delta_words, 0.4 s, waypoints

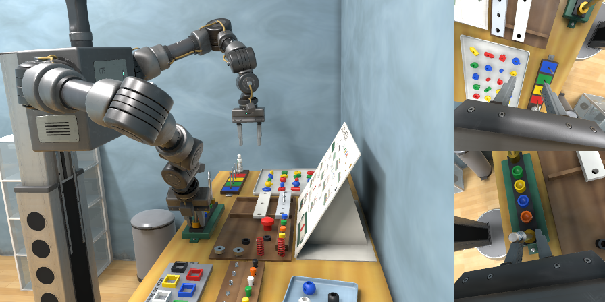R -112 459 1118, 9 86 50, 98 0 -17, 25. L 64 320 1481, 0 100 0, -98 0 18, 54. Base. Camera 502, -1 23 97, 100 6 0

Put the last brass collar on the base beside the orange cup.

R right 1 down 2 tipaway 0 open 10 L right 0 B500500500
